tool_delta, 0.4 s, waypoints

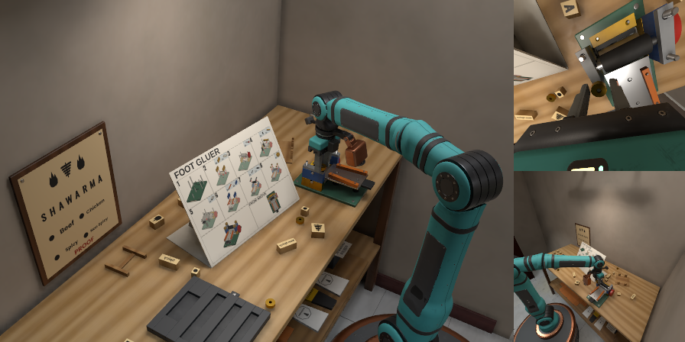R 234 1001 1434, 0 100 0, 69 0 73, 36. Base. Camera 1110, 1 58 81, 100 -2 0

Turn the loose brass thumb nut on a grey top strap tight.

R500500500500500422500 B500500500
